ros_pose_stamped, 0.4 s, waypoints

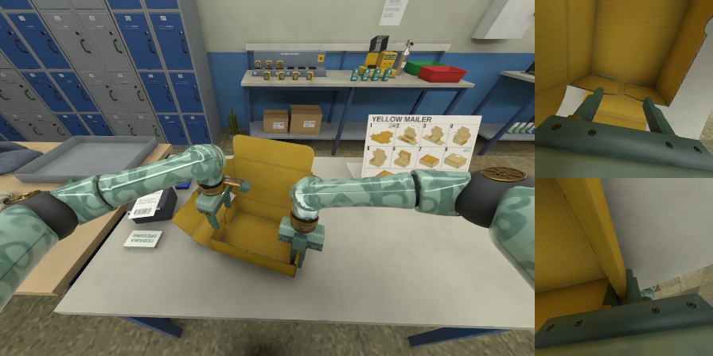R 383 -54 820, -36 4 -93, -21 -98 4, 10. L 484 177 869, 2 0 -100, -98 22 -2, 70. Base. Head 5 43. Camera 166 6 1323, 74 7 -67, 9 -100 0
right_pose: {position: {x: 0.3833, y: -0.0543, z: 0.8197}, orientation: {x: -0.977, y: 0.107, z: 0.183, w: 0.001}}
right_gripper: {position: 0.0098}
left_pose: {position: {x: 0.4838, y: 0.1768, z: 0.8691}, orientation: {x: -0.625, y: 0.780, z: -0.008, w: 0.008}}
left_gripper: {position: 0.0696}
base: {forward: 0.0000, left: 0.0000, turn_left: 0.000}
head: {pan: 0.092, tilt: 0.742}

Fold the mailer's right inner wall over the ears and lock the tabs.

right_pose: {position: {x: 0.3842, y: -0.0541, z: 0.7952}, orientation: {x: -0.976, y: 0.101, z: 0.190, w: -0.024}}
right_gripper: {position: 0.0198}
left_pose: {position: {x: 0.4846, y: 0.1779, z: 0.8546}, orientation: {x: -0.626, y: 0.780, z: -0.002, w: 0.001}}
left_gripper: {position: 0.0713}
base: {forward: 0.0000, left: 0.0001, turn_left: 0.001}
